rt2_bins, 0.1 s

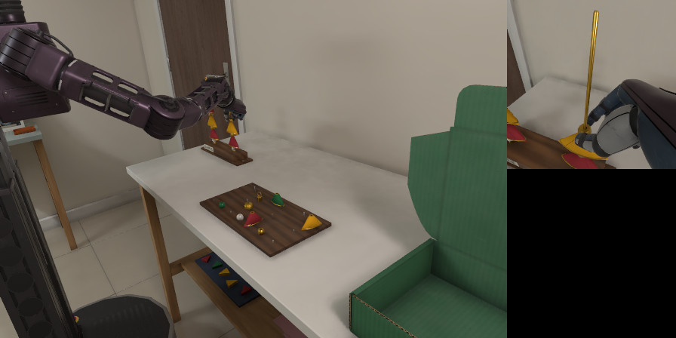R 616 20 156, -3 57 -82, 99 10 3, 4, tips 14 27 105, 13 51 106, 5 37 55, -8 35 49, -18 34 44. Base. Camera 110 -1112 458, 42 83 -38, 87 -48 -9

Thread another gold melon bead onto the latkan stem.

0 128 128 128 128 128 128 242 128 126 128 128 130 128 128 128 128 128 128 128 128 128 128 128 128 128
